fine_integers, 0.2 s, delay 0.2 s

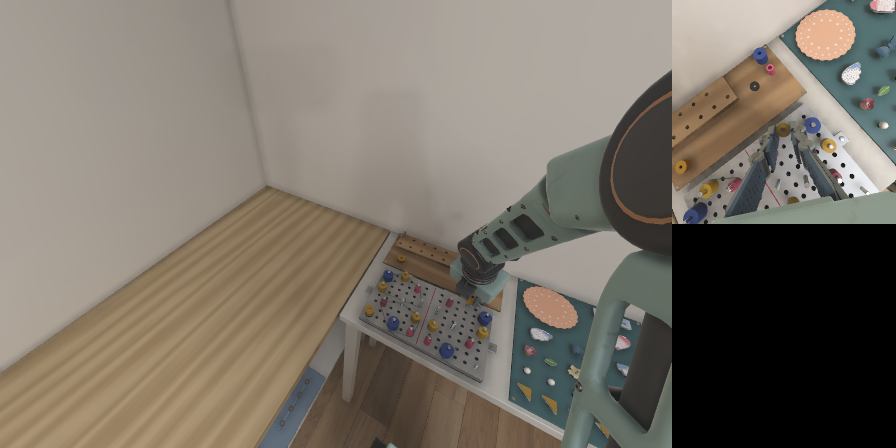R 497 129 62, 39 -12 -91, -29 -96 0, 21. Base. Camera -13 185 647, 60 45 -66, 60 -80 0
49736,12932,6188,29838,-4436,6331,2065,0,0,0

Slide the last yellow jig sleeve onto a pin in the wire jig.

49756,12956,5143,29841,-4428,6339,1584,14,7,0
